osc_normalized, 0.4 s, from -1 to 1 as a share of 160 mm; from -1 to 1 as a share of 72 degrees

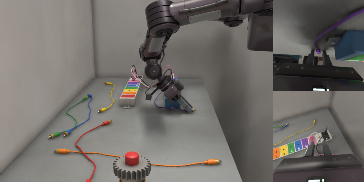R 647 -200 151, 61 5 -79, 9 -100 0, 27. L 335 68 16, -66 -22 -72, 32 -95 0, 27. Base. Camera -12 1230 437, 43 -86 -28, -90 -44 -1

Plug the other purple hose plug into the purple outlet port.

[0.000, 0.000, 0.000, 0.000, 0.000, 0.000, 0.51, -0.002, 0.000, 0.001, 0.000, 0.000, 0.000, 0.96, 0.000, 0.000, 0.000]
